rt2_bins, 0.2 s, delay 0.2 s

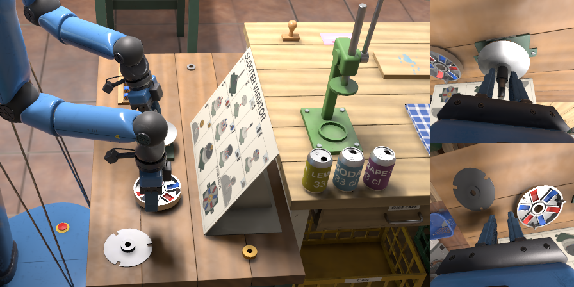R 386 -357 87, 0 0 -100, 3 100 0, 26. L 407 -66 85, 28 -11 -95, 35 94 0, 32. Base. Camera 357 -1367 1169, 12 74 -66, 99 -12 6

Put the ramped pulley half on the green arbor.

0 129 141 129 128 126 132 184 128 128 139 128 128 128 177 128 128 128
